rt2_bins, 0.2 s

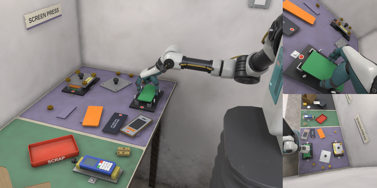R 460 -520 47, 0 0 -100, 100 -6 0, 62, tips 15 0 124, 23 77 125, 6 76 126, -10 43 56, -22 41 51. Base. Camera 255 596 687, 18 -85 -50, -97 -22 4

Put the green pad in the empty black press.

0 129 128 127 130 128 128 129 128 128 128 128 128 128 128 128 128 128 128 128 128 128 128 128 128 128
